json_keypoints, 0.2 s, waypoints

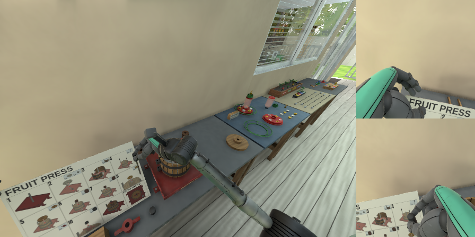R 388 133 303, -10 76 -64, 99 14 0, 4, tips 15 33 124, 16 59 125, 7 45 63, -10 43 56, -22 42 51. L 286 523 305, 58 -49 -65, -64 -77 1, 28, tips 15 -25 124, 24 -68 126, 6 -68 125, -10 -40 66, -22 -39 59. Base. Camera 93 -5 675, 81 -5 -58, -6 -100 0
{"right": {"points": [400.3, 42.3, 380.6, 376.4, 131.6, 303.2, 399.8, 134.8, 303.3], "thumb": [14.9, 33.5, 123.8], "index": [15.9, 58.9, 125.1], "middle": [6.9, 45.2, 62.6], "ring": [-9.7, 43.1, 55.6], "little": [-22.1, 42.1, 51.2]}, "left": {"points": [215.9, 582.0, 382.5, 270.5, 504.8, 304.8, 300.9, 541.5, 304.3], "thumb": [15.0, -25.4, 124.3], "index": [23.7, -68.2, 125.6], "middle": [6.2, -67.8, 125.1], "ring": [-10.0, -40.4, 66.3], "little": [-21.6, -39.0, 59.4]}, "base": [0.0, 0.0, 0.000]}

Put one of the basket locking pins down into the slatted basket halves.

{"right": {"points": [417.8, 13.7, 394.4, 411.6, 105.7, 316.9, 431.5, 105.0, 317.0], "thumb": [15.9, 43.4, 120.6], "index": [17.5, 49.2, 121.8], "middle": [6.8, 45.3, 62.5], "ring": [-9.8, 43.3, 55.4], "little": [-21.8, 42.1, 51.3]}, "left": {"points": [216.3, 581.7, 382.6, 270.7, 504.3, 305.0, 301.4, 541.4, 304.5], "thumb": [14.4, -24.8, 124.5], "index": [23.7, -68.1, 125.6], "middle": [5.5, -67.7, 124.8], "ring": [-10.1, -40.3, 65.6], "little": [-20.7, -39.1, 58.7]}, "base": [0.1, 0.0, 0.000]}
